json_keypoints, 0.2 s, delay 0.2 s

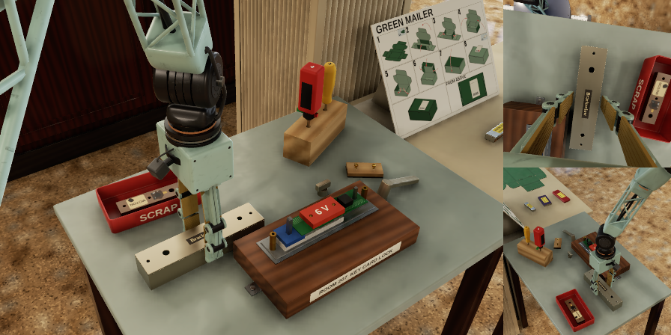R 538 482 44, 0 0 -100, -2 100 0, 73. Base. Camera 241 -161 778, 42 66 -63, 84 -54 0
{"arm": {"points": [538.7, 482.0, 164.5, 539.4, 435.5, 44.5, 537.5, 528.4, 44.5]}, "base": [0.0, 0.0, 0.000]}

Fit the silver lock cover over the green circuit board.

{"arm": {"points": [538.5, 481.9, 164.3, 539.1, 447.0, 44.3, 537.7, 516.8, 44.3]}, "base": [0.0, -0.1, 0.000]}
